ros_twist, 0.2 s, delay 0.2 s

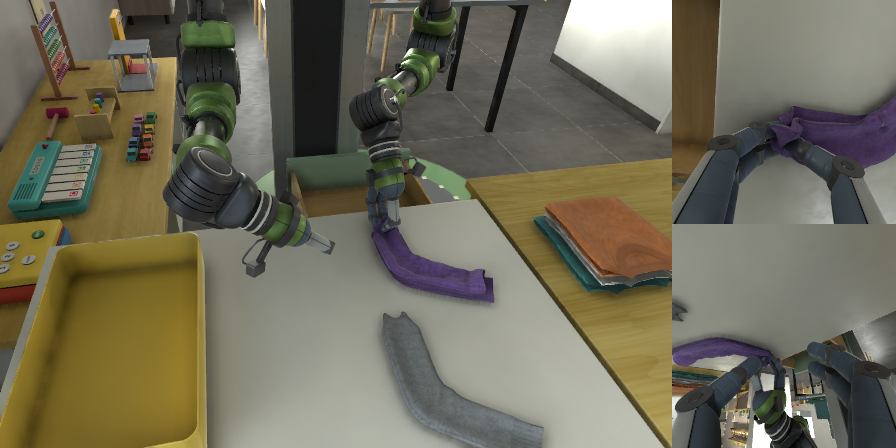R 539 -30 887, -54 34 -77, -53 -85 0, 51, tips 0 -34 146, 12 33 147, -12 33 147. L 396 128 798, 10 3 -99, 95 30 10, 0, tips 0 5 141, 12 -8 144, -12 -8 144. Base. Camera 1128 -34 1416, -76 7 -64, 5 100 4

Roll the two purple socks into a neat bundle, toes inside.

right_twist: {linear: {x: 0.000, y: 0.000, z: 0.000}, angular: {x: 0.00, y: 0.00, z: 0.00}}
right_gripper: {position: 0.051}
right_thumb: {thumb_x: 0.000, thumb_y: 0.000, thumb_z: 0.000}
right_index: {index_x: 0.000, index_y: 0.000, index_z: 0.000}
right_middle: {middle_x: 0.000, middle_y: 0.000, middle_z: 0.000}
left_twist: {linear: {x: 0.018, y: 0.003, z: 0.034}, angular: {x: -0.19, y: 0.66, z: 0.01}}
left_gripper: {position: 0.000}
left_thumb: {thumb_x: 0.000, thumb_y: 0.000, thumb_z: 0.000}
left_index: {index_x: 0.000, index_y: 0.000, index_z: 0.000}
left_middle: {middle_x: 0.000, middle_y: 0.000, middle_z: 0.000}
cmd_vel: {linear: {x: 0.000, y: 0.000}, angular: {z: 0.00}}
